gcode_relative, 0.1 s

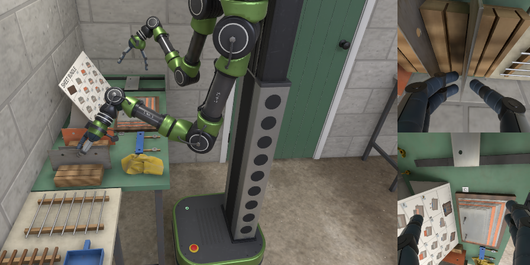R 411 -544 990, 25 22 -94, -97 2 -25, 126, tips 0 -75 146, 12 74 147, -12 73 147. L 597 106 903, 62 -1 -79, 5 100 2, 17, tips 0 18 145, 12 -16 146, -12 -15 146. Base. Camera 336 1022 1583, -16 -81 -56, -99 16 5

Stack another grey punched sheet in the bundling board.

T2 G91 G1 X0.0 Y0.0 Z0.0 A0.0 B0.0 C0.0 S9.0
T2 M100 (thumb) 0.0 -4.3 -2.0
T2 M100 (index) 0.0 2.4 -1.1
T2 M100 (middle) 0.0 5.0 -1.3
